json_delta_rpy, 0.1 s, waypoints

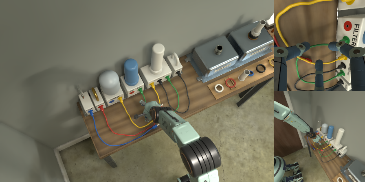R 527 -15 102, 46 3 -89, 72 -59 36, 44, tips 0 -30 147, 26 15 146, -26 15 146. Base. Camera 173 210 1414, 33 -16 -93, -44 -90 -1

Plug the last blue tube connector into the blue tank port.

{"arm": {"position": {"x": -12.8, "y": -49.3, "z": -20.0}, "rotation": {"roll": -0.2, "pitch": 11.2, "yaw": 7.5}, "thumb": {"thumb_x": 0.0, "thumb_y": 0.3, "thumb_z": -0.1}, "index": {"index_x": 0.1, "index_y": 0.1, "index_z": -0.1}, "middle": {"middle_x": -0.1, "middle_y": 0.0, "middle_z": -0.1}}, "base": {"forward": 0.5, "left": -0.1, "turn_left": 0.0}}
